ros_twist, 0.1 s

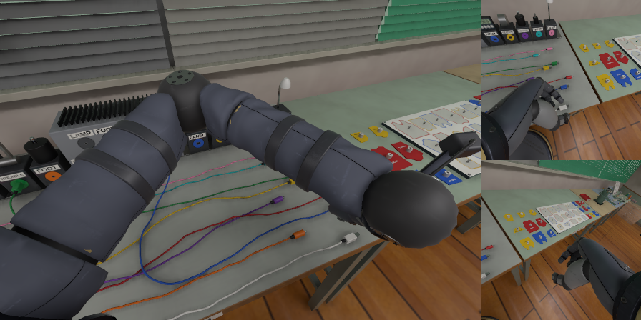R 430 -382 1090, 8 24 -97, 94 -34 -1, 13, tips 15 27 125, 15 67 126, 7 43 74, -10 40 66, -22 39 60. L 428 -129 946, 22 -56 -80, -72 -65 25, 13, tips 15 -27 124, 15 -67 125, 6 -43 74, -10 -40 66, -22 -39 60. Base. Head 20 43. Camera 128 28 1296, 69 25 -68, 34 -94 0

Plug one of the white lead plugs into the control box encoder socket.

right_twist: {linear: {x: 0.000, y: 0.000, z: 0.000}, angular: {x: 0.00, y: 0.00, z: 0.00}}
right_gripper: {position: 0.013}
right_thumb: {thumb_x: 0.000, thumb_y: 0.000, thumb_z: 0.000}
right_index: {index_x: 0.000, index_y: 0.000, index_z: 0.000}
right_middle: {middle_x: 0.000, middle_y: 0.000, middle_z: 0.000}
right_ring: {ring_x: 0.000, ring_y: 0.000, ring_z: 0.000}
right_little: {little_x: 0.000, little_y: 0.000, little_z: 0.000}
left_twist: {linear: {x: 0.052, y: 0.012, z: 0.015}, angular: {x: 0.17, y: -0.50, z: 0.05}}
left_gripper: {position: 0.013}
left_thumb: {thumb_x: 0.000, thumb_y: 0.000, thumb_z: 0.000}
left_index: {index_x: 0.000, index_y: 0.000, index_z: 0.000}
left_middle: {middle_x: 0.000, middle_y: 0.000, middle_z: 0.000}
left_ring: {ring_x: 0.000, ring_y: 0.000, ring_z: 0.000}
left_little: {little_x: 0.000, little_y: 0.000, little_z: 0.000}
cmd_vel: {linear: {x: 0.000, y: 0.000}, angular: {z: 0.00}}
head: {pan: 0.00, tilt: 0.00}
